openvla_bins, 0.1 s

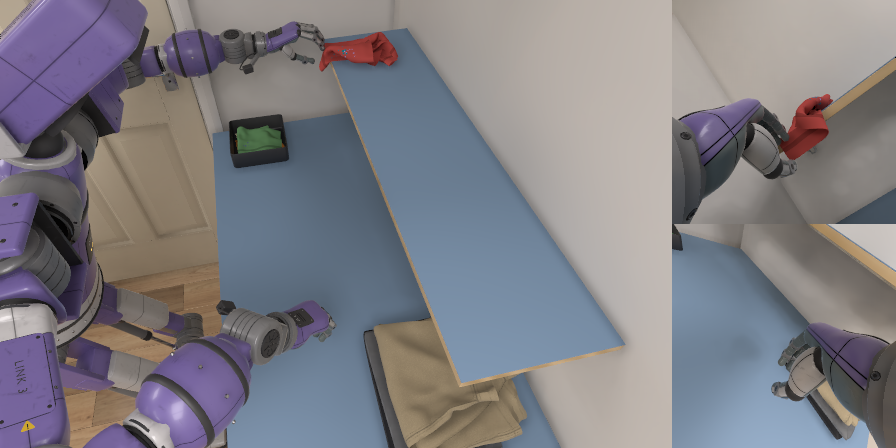R -62 215 840, -3 60 80, 74 -53 42, 28, tips 15 25 124, 21 68 125, 4 68 125, -12 69 122. L -57 -476 1212, 79 25 56, -59 56 58, 34, tips 15 -23 124, 21 -71 125, 4 -72 125, -13 -70 122. Base. Camera 1700, -3 -65 -76

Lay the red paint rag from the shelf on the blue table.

128 128 128 128 128 128 74 128 128 128 128 128 128 128 128 128 128 128 128 129 127 128 128 131 126 97 128 128 128 128 128 128 128 128 128 128 128 128 128 128 128
